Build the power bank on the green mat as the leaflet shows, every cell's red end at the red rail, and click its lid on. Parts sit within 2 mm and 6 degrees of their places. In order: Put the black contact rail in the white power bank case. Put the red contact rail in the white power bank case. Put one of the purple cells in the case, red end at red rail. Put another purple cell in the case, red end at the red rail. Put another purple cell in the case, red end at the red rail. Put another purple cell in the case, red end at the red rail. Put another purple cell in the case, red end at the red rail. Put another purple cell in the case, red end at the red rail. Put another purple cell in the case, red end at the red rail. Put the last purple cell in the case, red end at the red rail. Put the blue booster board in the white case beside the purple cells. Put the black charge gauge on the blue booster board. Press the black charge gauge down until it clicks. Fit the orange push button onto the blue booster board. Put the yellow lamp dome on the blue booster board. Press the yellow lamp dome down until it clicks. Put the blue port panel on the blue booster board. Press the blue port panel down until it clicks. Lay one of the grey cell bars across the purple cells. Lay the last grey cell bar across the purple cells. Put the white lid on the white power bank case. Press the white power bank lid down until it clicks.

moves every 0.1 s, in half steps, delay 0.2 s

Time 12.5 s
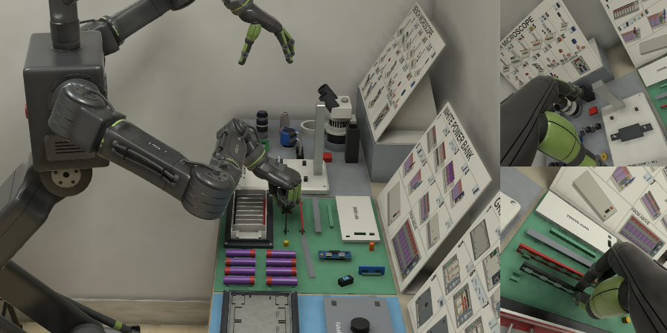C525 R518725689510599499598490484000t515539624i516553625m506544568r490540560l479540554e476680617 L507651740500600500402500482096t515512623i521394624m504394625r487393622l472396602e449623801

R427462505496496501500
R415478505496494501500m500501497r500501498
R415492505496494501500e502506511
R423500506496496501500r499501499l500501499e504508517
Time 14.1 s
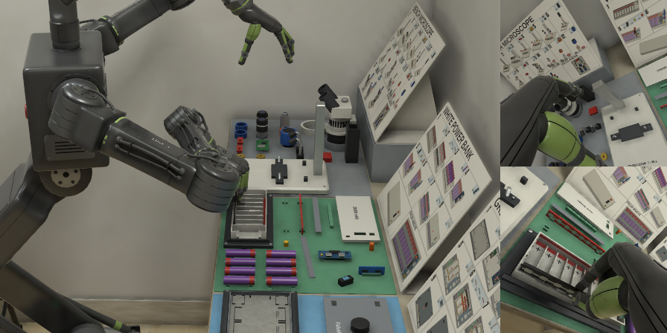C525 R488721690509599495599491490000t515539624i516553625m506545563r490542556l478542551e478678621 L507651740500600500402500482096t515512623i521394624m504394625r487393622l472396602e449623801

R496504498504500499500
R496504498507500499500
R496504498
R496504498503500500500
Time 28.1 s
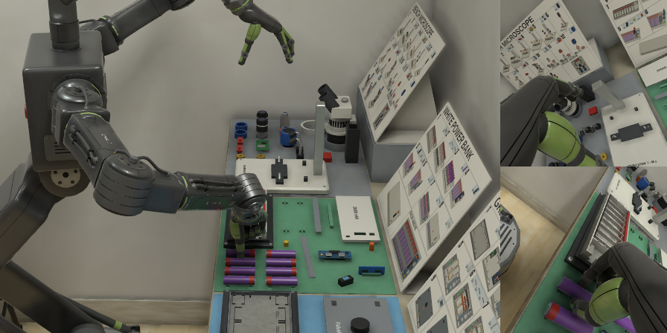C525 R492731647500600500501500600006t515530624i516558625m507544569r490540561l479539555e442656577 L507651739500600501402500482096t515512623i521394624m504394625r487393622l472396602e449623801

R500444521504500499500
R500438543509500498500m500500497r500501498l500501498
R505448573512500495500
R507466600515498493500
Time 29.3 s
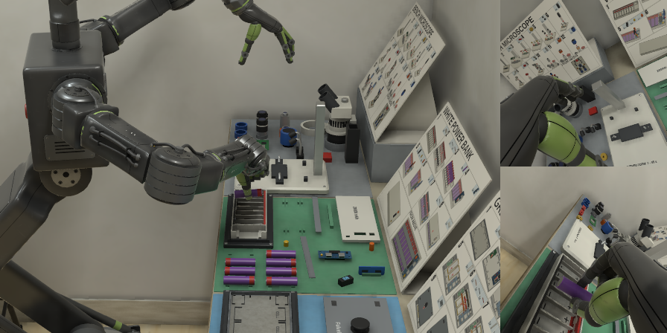C525 R495716694509596527498474596007t515530624i516558625m507545563r490543556l478542551e463658591 L507651739500600501402500482096t515512623i521394624m504394625r487393622l472396602e449623801

R501518544506500498500
R501522526503500497500
R499514511
R498504501502500499500
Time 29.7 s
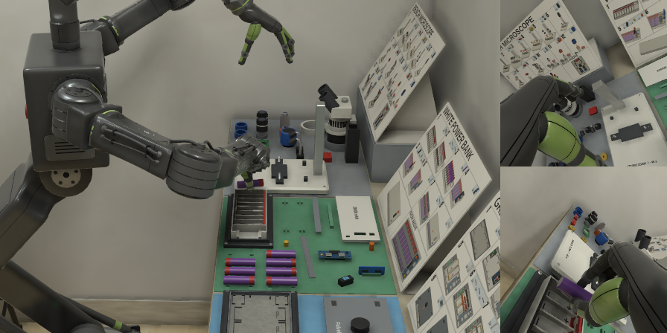C525 R497719708511594533497467594007t515530624i516558625m507545563r490543556l478542551e471661601 L507651740500600501402500482096t515512623i521394624m504394625r487393622l472396602e449623801

hold
hold
R496502501
R494508502
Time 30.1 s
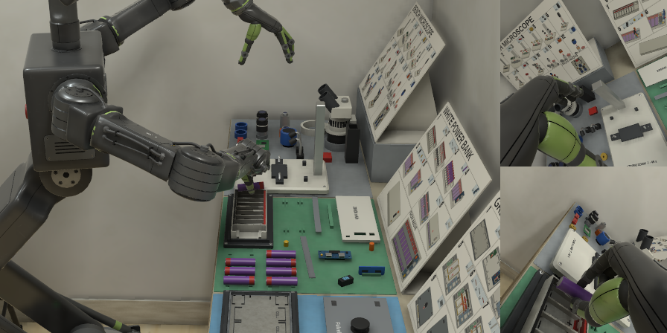C525 R497721709512593534497466594007t515530624i516558625m507545563r490543556l478542551e471662602 L507651739500600501402500482096t515512623i521394624m504394625r487393622l472396602e449623801

R493508501499500498500
R494506500500500500500
R497502500499500508500
R500502500500500516500
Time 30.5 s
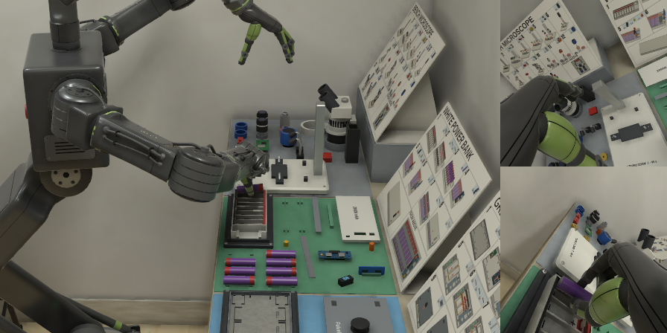C525 R496722709512593534496466594007t515530624i516558625m507545563r490543556l478542551e472663602 L507651740500600501402500482096t515512623i521394624m504394625r487393622l472396602e449623801

R501500502500500516500
R501502502500500513500
hold
R498498501
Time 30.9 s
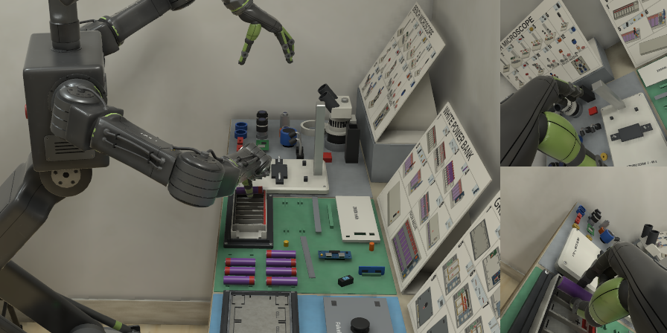C525 R496723709504594534500466594007t515530624i516558625m507545563r490543556l478542551e471666602 L507651740500600501402500482096t515512623i521394624m504394625r487393622l472396602e449623801

hold
hold
Rt500509498i501491497
Rt500503499i500497499
R498496501t500499500i500501500
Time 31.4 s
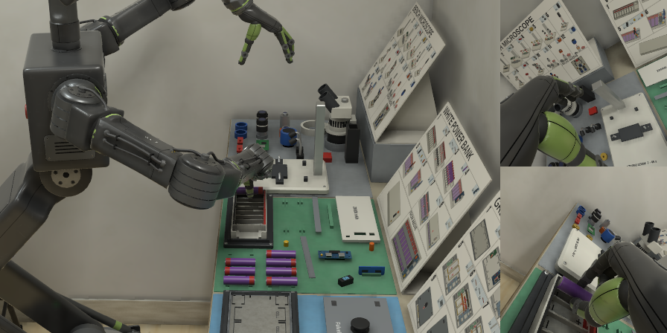C525 R496724710501594534500466594007t515530624i516558625m507545563r490543556l478542551e471667603 L507651740500600501402500482096t515512623i521394624m504394625r487393622l472396602e449623801

R498494501t500497500i499503500
R498490501t501497500i500503500
R497484500t500498500
R497478500
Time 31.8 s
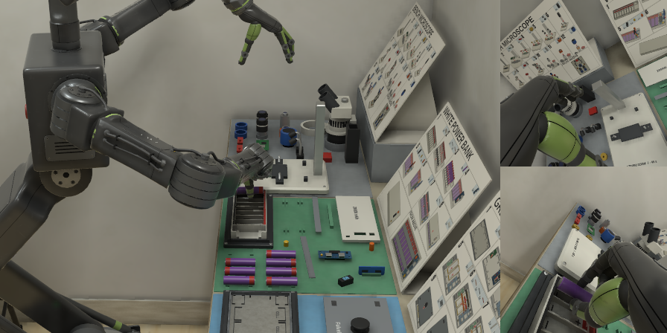C525 R496723710501594534500466594010t515528624i516560626m507545563r490543556l478542551e472667603 L507651740500600501402500482096t515512623i521394624m504394625r487393622l472396602e449623801

R498478501t500501500i500504500m500500502r500499502l500499501
R500486500t500502500m500498504r500498504l500499503
Ri499503500m500499507r501497505l501498506
R498496501m500500505r500499506
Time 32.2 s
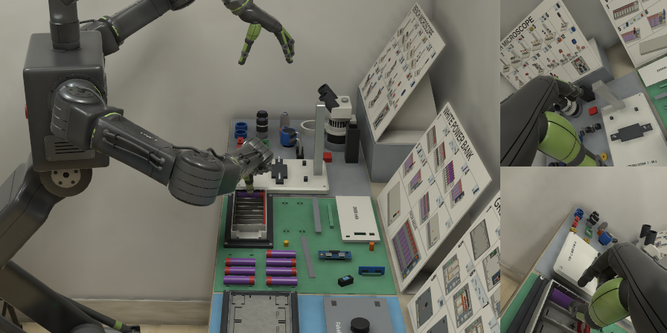C525 R496719710501594534500466594013t515526624i516563626m507545563r490543556l478541551e472665602 L507651740500600501402500482096t515512623i521394624m504394625r487393622l472396602e449623801

Rm499500504l500500502
R499498498500502500500i500498500m499500505r500500505l500500504
R501494483497514500500t500501500i500499500m500500502r500500502l500500502e496472490
R505488469497528500500m500500502r500500502e490442477
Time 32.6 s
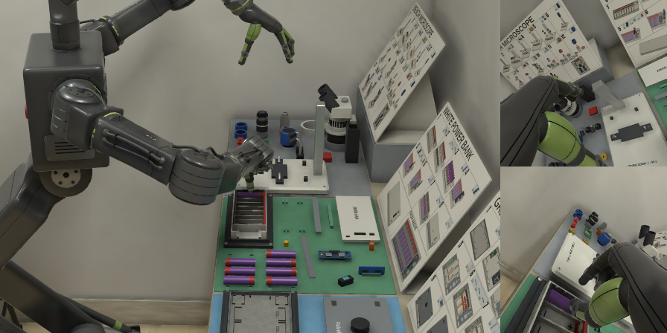C525 R496719710501594534500466594012t515528624i515566626m507544570r490541563l478539556e472664602 L507651740500600501402500482096t515512623i521394624m504394625r487393622l472396602e449623801

R507488468497532500500m500500502r500500501l501500501e490440479
R503494473496530501500m500500502e490464485
R500496479497526503500e483500480
R500496479498526501500e475530474
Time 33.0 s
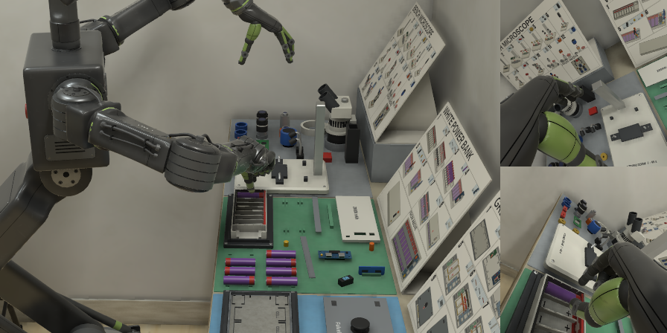C525 R498718704507595532516467593010t515529624i515565626m506544573r490541566l478539559e470655599 L507651739500600501402500482096t515512623i521394624m504394625r487393622l472396602e449623801

R504498470496536501500e467552471
R509500461493552504500e464560473
R510498454493564504500e468550478
R512496455494570502500e482536492
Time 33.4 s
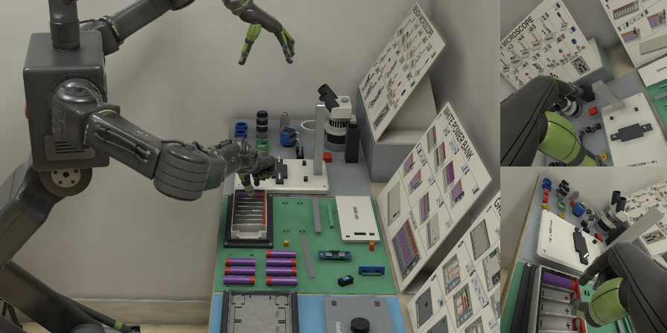C525 R499717699512595527537470588011t515529624i515565626m506544574r490540566l479539559e465660593 L507651740500600500402500482096t515512623i521394624m504394625r487393622l472396602e449623801

R510496460495570504500
R510496462495568504500
R509498461494566505500
R507498462495566507500
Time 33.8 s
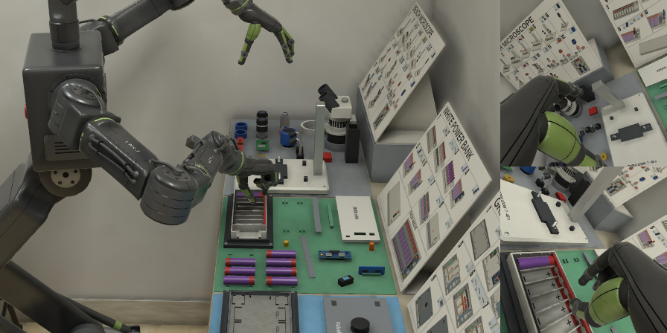C525 R502717688519597515576475561011t515529624i515565626m506544574r490540566l479539559e460669591 L507650739500600501402500482096t515512623i521394624m504394625r487393622l472396602e449623801

R508498464497568508500e531516536
R508498464497568508500e535510541
R508498464498566507500e534504542
R508500464499566508500e530506540
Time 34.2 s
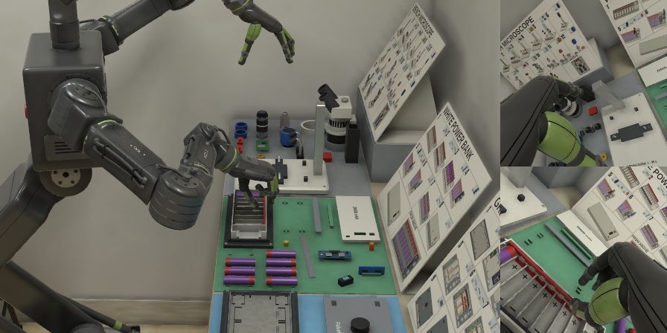C525 R504717679519598504597481516011t515529624i515565626m506544574r490540566l479539559e464673596 L507651739500600501402500482096t515512623i521394624m504394625r487393622l472396602e449623801

R509500461499568508500e526512539
R510498460499568508500e521514537
R510498460502566509500e522492529
R510500460504566507500e530446519
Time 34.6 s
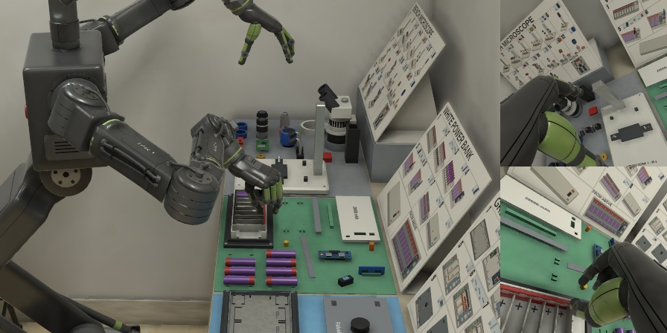C525 R507717670513599496593487467011t515529624i515565626m506544574r490540566l479539559e470675604 L507651740500600501402500482096t515512623i521394624m504394625r487393622l472396602e449623801

R510498457502566506500e530424514
R510496454504566505500e520436511
R512500453507566505500e511456506
R512504450507564505500e503472497
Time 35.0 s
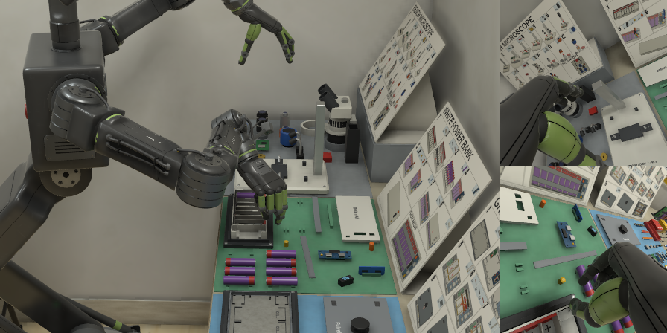C525 R509718661505600494566492426011t515529624i515565626m506544574r490540566l479539559e475667608 L507651740500600501402500482096t515512623i521394624m504394625r487393622l472396602e449623801

R511510451505562503500e502482499
R509516455506556500500e499486496
R508522467504544499500e500482497
R503528482503528500500e504488505
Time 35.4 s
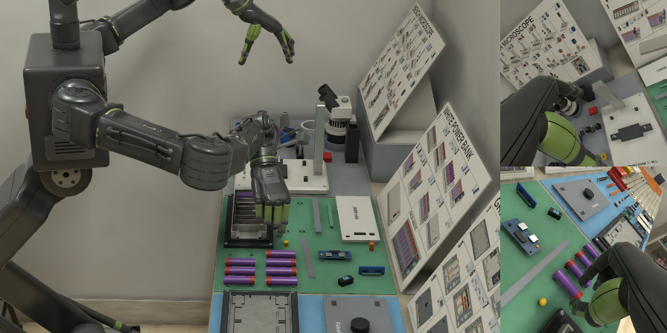C525 R512719650500600498524498403011t515529624i515565626m506544574r490540566l479539559e476659608 L507651740500600501402500482096t515512623i521394624m504394625r487393622l472396602e449623801

R500522494500512500500e506496510
R499510498500504500500e504500507
R498500501e501498502
hold
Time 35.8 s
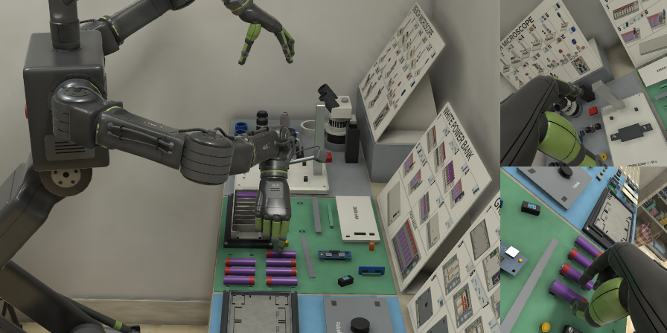C525 R513725645499600500500500400011t515529624i515565626m506544574r490540566l479539559e476657608 L507651739500600501402500482096t515512623i521394624m504394625r487393622l472396602e449623801

hold
hold
hold
R500512503
